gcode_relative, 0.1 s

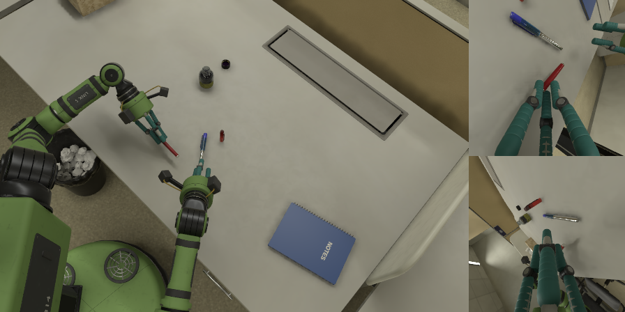R 422 324 103, 7 83 -56, 6 -56 -82, 26. L 296 445 55, 55 -56 -62, 39 -48 78, 14. Camera 454 -104 1103, 5 42 -90, 100 -2 5

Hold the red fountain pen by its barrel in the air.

T1 G91 G1 X5.8 Y-10.5 Z17.8 A0.0 B-2.0 C2.5 S25.8
T2 G91 G1 X16.7 Y-12.2 Z11.7 A1.6 B-2.3 C-2.9 S9.6
